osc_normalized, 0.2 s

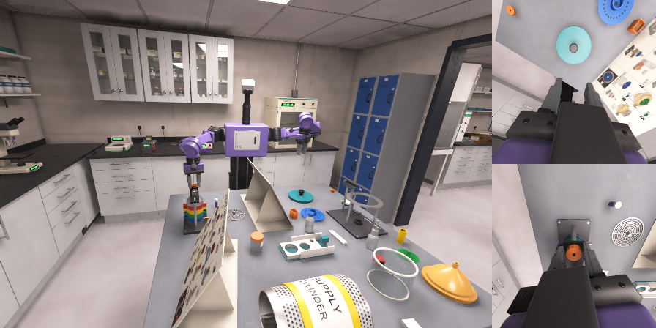R 626 -362 187, 0 -1 -100, -28 96 0, 36. L 449 300 311, -1 0 -100, 50 -87 0, 44. Base. Camera 1646 -267 646, -93 16 -32, 16 99 4

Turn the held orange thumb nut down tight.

[-0.005, -0.002, -0.003, 0.001, 0.000, -0.649, 0.52, 0.000, 0.000, 0.000, 0.000, 0.000, 0.000, 0.06, 0.000, 0.000, 0.000]
